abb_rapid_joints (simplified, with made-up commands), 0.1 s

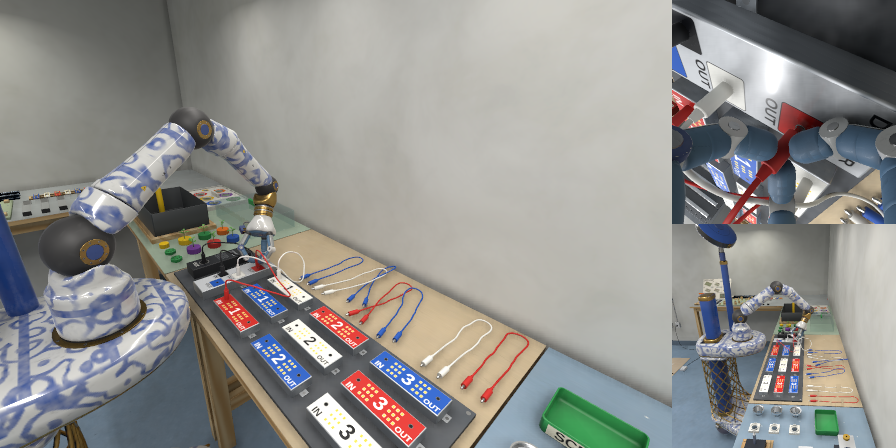R joints -20 50 0 84 -14 80 44, 455 85 54, -43 -41 -80, 89 -36 -29, 11, tips 0 -13 132, 11 6 130, -13 6 132. Torso joints 569. Base. Camera 53 -718 538, 62 69 -37, 75 -66 1
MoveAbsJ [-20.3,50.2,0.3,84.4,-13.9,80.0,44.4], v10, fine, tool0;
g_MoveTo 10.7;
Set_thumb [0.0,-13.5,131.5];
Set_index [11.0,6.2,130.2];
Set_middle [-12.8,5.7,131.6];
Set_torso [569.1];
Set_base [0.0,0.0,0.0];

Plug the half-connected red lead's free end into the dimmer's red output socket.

MoveAbsJ [-20.5,50.7,0.3,83.7,-13.9,80.2,44.6], v30, fine, tool0;
g_MoveTo 0.0;
Set_thumb [0.0,-7.0,127.5];
Set_index [9.0,4.2,129.2];
Set_middle [-4.3,-0.3,125.6];
Set_base [0.0,-0.1,0.0];
